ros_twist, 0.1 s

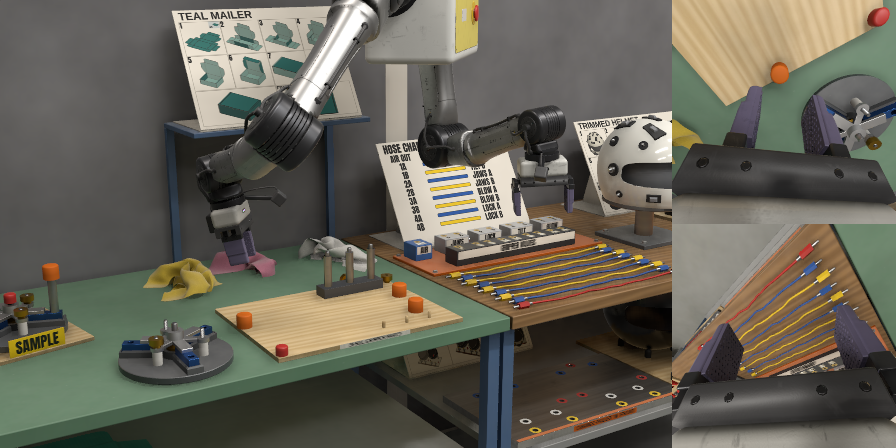R -253 0 221, -4 -4 -100, 96 26 -5, 94. L 301 297 163, -22 -3 -98, -15 99 0, 43. Base. Camera -420 1914 672, 30 -92 -25, -95 -30 -2

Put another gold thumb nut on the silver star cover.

right_twist: {linear: {x: 0.000, y: 0.000, z: 0.000}, angular: {x: 0.00, y: 0.00, z: 0.00}}
right_gripper: {position: 0.094}
left_twist: {linear: {x: -0.084, y: -0.273, z: -0.011}, angular: {x: 0.02, y: 0.28, z: -0.69}}
left_gripper: {position: 0.043}
cmd_vel: {linear: {x: 0.000, y: 0.000}, angular: {z: 0.00}}
